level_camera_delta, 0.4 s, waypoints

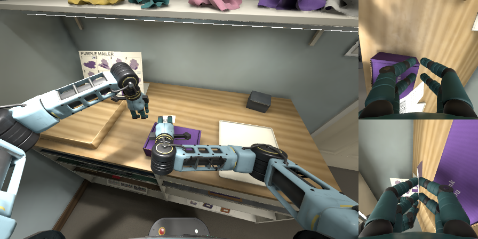R -57 425 354, -6 41 91, 0 91 -41, 0, tips 18 -5 130, 19 5 130, -19 6 130, -19 -5 131. L -170 432 415, 0 97 22, 0 -22 97, 7, tips 19 11 131, 19 -12 131, -19 -12 131, -19 12 131. Base. Head 0 49. Camera 610, 0 75 66, 100 0 0

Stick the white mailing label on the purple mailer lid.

R500499498500500500501t500513493i500480488m500479487r500522486 L500499498500500500501t500500500i500499500m500500500r500500500 B465539421 E500499
